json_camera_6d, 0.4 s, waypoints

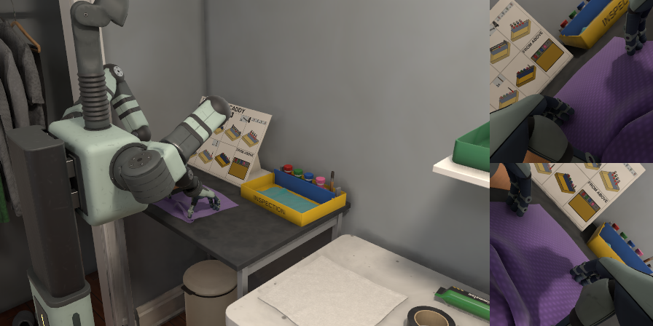R -144 163 1572, -6 88 47, 72 -29 63, 81, tips 13 -16 101, 18 85 105, 3 83 105, -11 86 102. L -243 115 1688, 9 95 31, -75 27 -60, 67, tips 13 1 105, 18 -79 106, 3 -78 105, -11 -79 102. Base. Camera 757, 0 -93 -38
{"right": {"position": [-0.144, 0.163, 1.572], "rotation": [-0.687, -0.375, 0.623, 0.725, -0.288, 0.626], "gripper": 0.081, "thumb": [0.013, -0.016, 0.101], "index": [0.018, 0.085, 0.105], "middle": [0.003, 0.083, 0.105], "ring": [-0.011, 0.086, 0.102]}, "left": {"position": [-0.243, 0.115, 1.688], "rotation": [0.654, 0.177, -0.736, -0.751, 0.269, -0.603], "gripper": 0.067, "thumb": [0.013, 0.001, 0.105], "index": [0.018, -0.079, 0.106], "middle": [0.003, -0.078, 0.105], "ring": [-0.011, -0.079, 0.102]}, "base": [0.000, 0.000, 0.000]}

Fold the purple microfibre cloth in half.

{"right": {"position": [-0.146, 0.167, 1.573], "rotation": [-0.687, -0.376, 0.622, 0.724, -0.280, 0.630], "gripper": 0.081, "thumb": [0.013, -0.013, 0.102], "index": [0.018, 0.088, 0.104], "middle": [0.003, 0.095, 0.105], "ring": [-0.011, 0.089, 0.102]}, "left": {"position": [-0.247, 0.121, 1.687], "rotation": [0.652, 0.179, -0.737, -0.753, 0.262, -0.603], "gripper": 0.068, "thumb": [0.013, -0.002, 0.106], "index": [0.018, -0.074, 0.107], "middle": [0.003, -0.077, 0.105], "ring": [-0.011, -0.076, 0.102]}, "base": [0.000, 0.000, 0.000]}
